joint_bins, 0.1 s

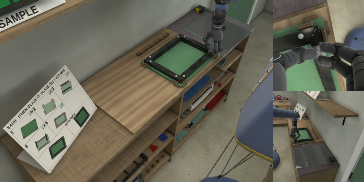R joints 98 83 -120 120 -70 -10 -26, 498 -564 70, 0 0 -100, -87 49 0, 3, tips 0 -14 159, 15 12 161, -15 9 160. Torso joints 829. Base. Camera 163 823 1124, 37 -58 -73, -84 -54 0

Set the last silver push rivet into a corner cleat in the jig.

127 128 128 128 129 128 128 0 128 128 128 128 128 128 128 128 128 128 128 128 128
